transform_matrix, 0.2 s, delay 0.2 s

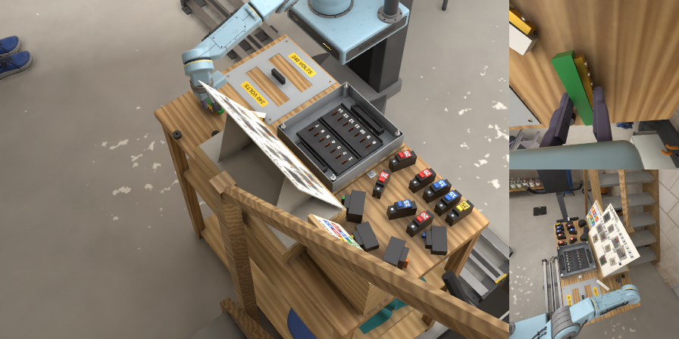R 717 176 26, 1 1 -100, 99 11 1, 27. Base. Camera 1259 1343 1613, -28 -46 -84, -80 59 -6
matrix: -0.106 0.994 0.007 0.717 0.994 0.106 0.006 0.176 0.005 0.008 -1.000 0.026; gripper: 0.027
base: 0.000 0.000 0.000

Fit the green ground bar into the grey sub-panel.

matrix: -0.759 0.651 0.007 0.649 0.651 0.759 0.005 0.187 -0.002 0.008 -1.000 0.040; gripper: 0.000
